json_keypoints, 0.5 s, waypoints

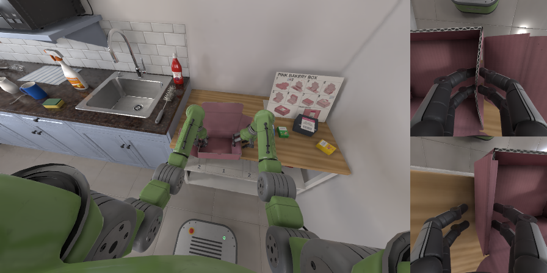R 607 -114 845, 7 26 -96, -14 96 25, 44, tips 19 -26 147, 18 33 147, -18 32 147, -18 -27 147. L 565 121 842, 1 -7 -100, -6 100 -7, 0, tips 18 6 145, 18 -8 142, -18 -9 144, -18 4 142. Base. Camera 106 12 1537, 60 10 -80, 17 -99 0
{"right": {"points": [598.2, -145.5, 960.0, 611.2, -144.6, 836.5, 602.4, -83.7, 852.5], "thumb": [18.6, -26.3, 146.7], "index": [18.4, 33.3, 146.7], "middle": [-18.4, 31.6, 146.7], "ring": [-18.4, -26.7, 146.7]}, "left": {"points": [564.2, 129.7, 961.6, 564.7, 131.4, 841.2, 565.9, 111.5, 842.6], "thumb": [18.0, 5.6, 145.4], "index": [18.4, -8.0, 142.3], "middle": [-18.4, -9.1, 143.6], "ring": [-18.4, 4.5, 142.0]}, "base": [0.0, 0.0, 0.000]}

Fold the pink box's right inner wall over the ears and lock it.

{"right": {"points": [594.4, -119.5, 950.3, 610.0, -140.9, 830.1, 603.4, -86.9, 832.0], "thumb": [18.6, -16.8, 146.6], "index": [18.4, 32.2, 146.7], "middle": [-18.4, 30.5, 146.7], "ring": [-18.4, -17.6, 146.7]}, "left": {"points": [564.5, 131.1, 957.7, 564.3, 131.9, 837.3, 565.4, 112.0, 838.9], "thumb": [18.4, -10.5, 136.4], "index": [18.4, 4.9, 137.0], "middle": [-18.4, 6.3, 136.6], "ring": [-18.4, -11.0, 133.5]}, "base": [-0.1, 0.0, 0.000]}
